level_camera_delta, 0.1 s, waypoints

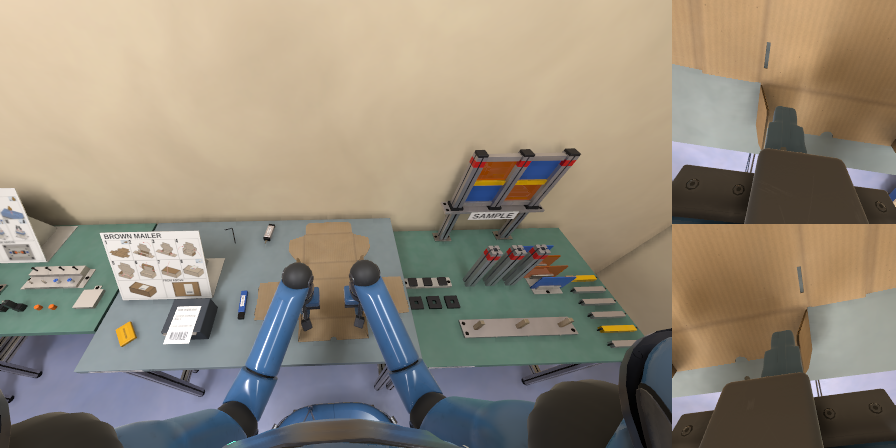R 72 786 320, 0 100 1, 100 0 5, 0. L -94 785 311, 1 100 0, 100 -1 5, 0. Base. Camera 869, 0 76 65, 100 0 0

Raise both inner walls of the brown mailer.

R513500543500500500540 L483500542500500500540 B500500500
